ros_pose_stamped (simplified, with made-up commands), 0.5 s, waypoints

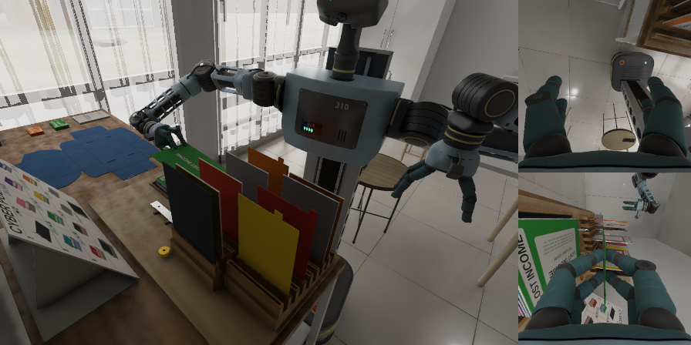R 306 -424 144, 13 99 -9, -7 10 99, 0, tips 19 -5 130, 19 6 130, -19 6 130, -19 -5 130. L 273 298 234, 0 0 -100, 0 -100 0, 112, tips 19 66 131, 19 -66 131, -19 -66 131, -19 66 131. Base. Camera 854 209 576, -72 -42 -55, -53 85 5
right_pose: {position: {x: 0.3059, y: -0.4243, z: 0.1439}, orientation: {x: 0.019, y: 0.737, z: 0.672, w: 0.071}}
right_gripper: {position: 0.0000}
right_thumb: {thumb_x: 0.0189, thumb_y: -0.0049, thumb_z: 0.1299}
right_index: {index_x: 0.0186, index_y: 0.0060, index_z: 0.1301}
right_middle: {middle_x: -0.0186, middle_y: 0.0056, middle_z: 0.1304}
right_ring: {ring_x: -0.0186, ring_y: -0.0053, ring_z: 0.1299}
left_pose: {position: {x: 0.2731, y: 0.2977, z: 0.2338}, orientation: {x: -1.000, y: 0.000, z: 0.001, w: 0.000}}
left_gripper: {position: 0.1117}
left_thumb: {thumb_x: 0.0186, thumb_y: 0.0661, thumb_z: 0.1310}
left_index: {index_x: 0.0186, index_y: -0.0661, index_z: 0.1310}
left_middle: {middle_x: -0.0186, middle_y: -0.0661, middle_z: 0.1310}
left_ring: {ring_x: -0.0186, ring_y: 0.0661, ring_z: 0.1310}
base: {forward: 0.0000, left: 0.0000, turn_left: 0.000}

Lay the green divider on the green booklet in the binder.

right_pose: {position: {x: 0.3047, y: -0.4279, z: 0.1199}, orientation: {x: 0.062, y: 0.718, z: 0.691, w: 0.062}}
right_thumb: {thumb_x: 0.0189, thumb_y: 0.0151, thumb_z: 0.1179}
right_index: {index_x: 0.0186, index_y: -0.0260, index_z: 0.1061}
right_middle: {middle_x: -0.0186, middle_y: -0.0273, middle_z: 0.1061}
right_ring: {ring_x: -0.0186, ring_y: 0.0255, ring_z: 0.1067}
base: {forward: 0.0001, left: 0.0001, turn_left: 0.000}
